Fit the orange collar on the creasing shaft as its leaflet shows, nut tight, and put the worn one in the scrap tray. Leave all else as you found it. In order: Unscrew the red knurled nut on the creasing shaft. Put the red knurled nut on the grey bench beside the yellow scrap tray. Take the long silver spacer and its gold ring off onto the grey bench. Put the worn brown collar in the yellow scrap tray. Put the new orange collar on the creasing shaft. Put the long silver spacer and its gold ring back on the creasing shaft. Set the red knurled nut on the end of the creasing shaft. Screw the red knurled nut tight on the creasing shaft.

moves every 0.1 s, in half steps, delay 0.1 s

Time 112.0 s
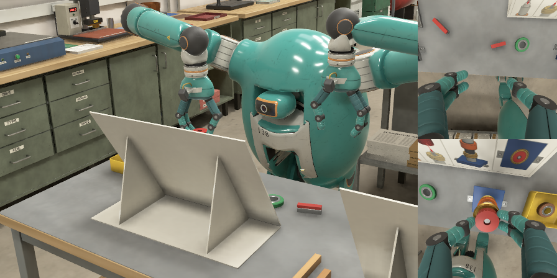C521 R489619587500600500406500534038t500471645i512525647m488526647e446554648 L571608549500600500418500557068t500543646i512458646m488458646e644568549

R500502500500402500500t500496500i500505500m500505500
R500502500501398501500t500497500i500504500e493518496
R500500500500398500500t500499500
R500498500500396500500
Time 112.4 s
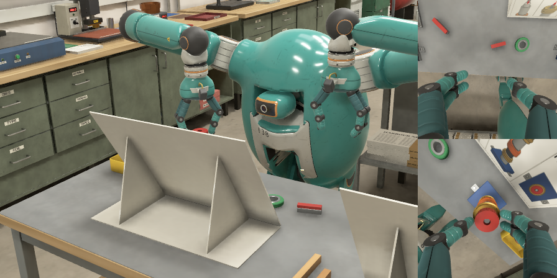C521 R489620587500600500407500463046t500467645i512530647m488531647e444559647 L571608549500600500418500557068t500543646i512458646m488458646e644568549

R500500500499398501500i500501500e494516497
R500502500499398501500
R500500500500398500500
R500500500501398501500e498514493
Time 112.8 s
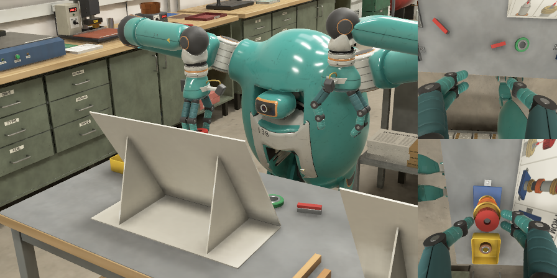C521 R489620587500600500459500409047t500467645i512531647m488531647e443562646 L571608549500600500418500557068t500543646i512458646m488458646e644568549

R500500500501396501500
R500500500500396500500
R500500500500396500500e497512497
R500500500499396501500
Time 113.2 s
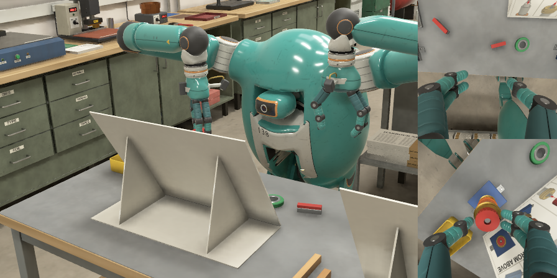C521 R489620587500600500534500406047t500467645i512531647m488531647e442566645 L571608549500600500418500557068t500543646i512458646m488458646e644568549

R500500500499398501500
R501502501500398500500
R500500500500396500500e498512496
R500500500500398500500
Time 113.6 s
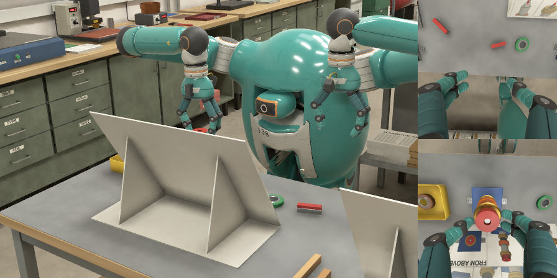C521 R489620587500600500590500457047t500467645i512531647m488531647e442570644 L571608549500600500418500557068t500543646i512458646m488458646e644568549

R500498500499398501500
R500500500499396501500
R500500500501396501500e500512494
R501500499500398500500
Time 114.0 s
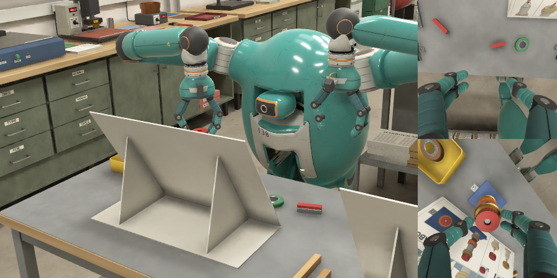C521 R489620587500600500595500532047t500467645i512531647m488531647e441573643 L571608549500600500418500557068t500543646i512458646m488458646e644568549

R500500500499398501500
R500502500499398501500
R500500500500398500500e500508497
R500500500500398500500
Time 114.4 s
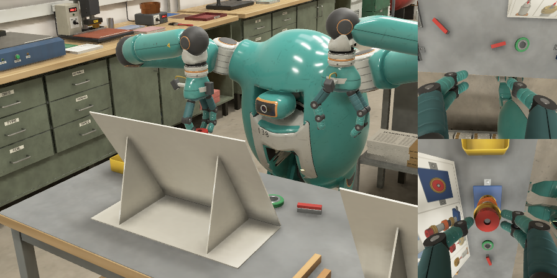C521 R489620587500600500546500589047t500467645i512531647m488531647e441576642 L571608549500600500418500557068t500543646i512458646m488458646e644568549

R500498500499406501500
R500500500499440501500
R500500500500476500500
hold
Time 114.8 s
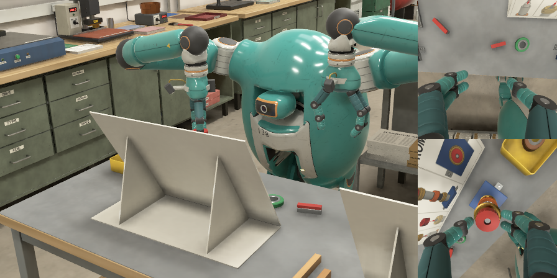C521 R489619587500600500492500600047t500467645i512531647m488531647e441578641 L571608549500600500418500557068t500543646i512458646m488458646e644568549

hold
R500500500500502500500t500504500i500496500m500495500
Rt500512500i500488500m500488500
R500500500500504500500t500503499i500497499m500497499
R500500500500506500500t500513496i500490497m500490497
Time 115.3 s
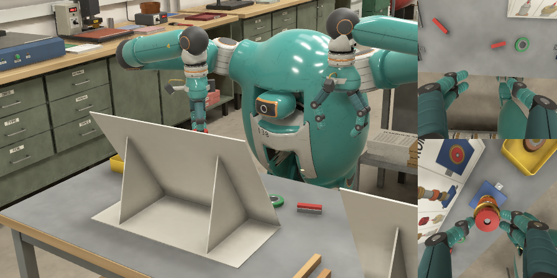C521 R489619587500600500492500600039t500471646i512527647m488527647e441579641 L571608549500600500418500557068t500543646i512458646m488458646e644568549

R500500500500518500500t500524490i500484494m500482493
R500500500500534500500t500532486i500477492m500476491
R499498501500564500500e502486504
R500498503500590500500t500531486i500477492m500476491
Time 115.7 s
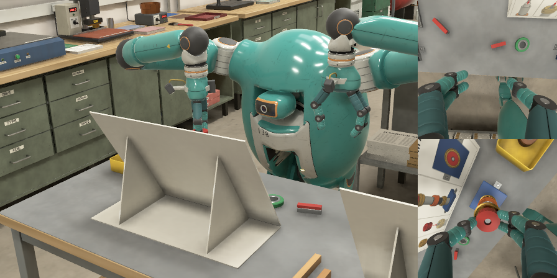C521 R489620587500600500507500600032t500474644i512524645m488524646e441578641 L571608549500600500418500557068t500543646i512458646m488458646e644568549

R501498501500602500500
R501498501501604499500e500482506
R501498501501604499500
R501498501500606500500
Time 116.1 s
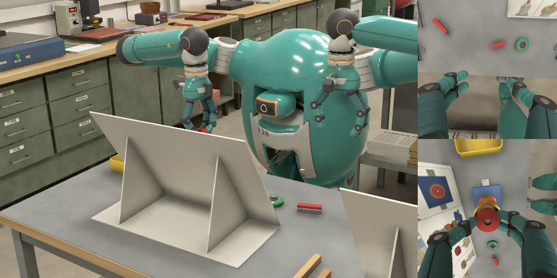C521 R489620587500600500577500564032t500475644i512524645m488524646e441574643 L571608549500600500418500557068t500543646i512458646m488458646e644568549

R501498501500606500500
R501498501500604500500e502484504
R501498501499604499500
R500498500499606499500
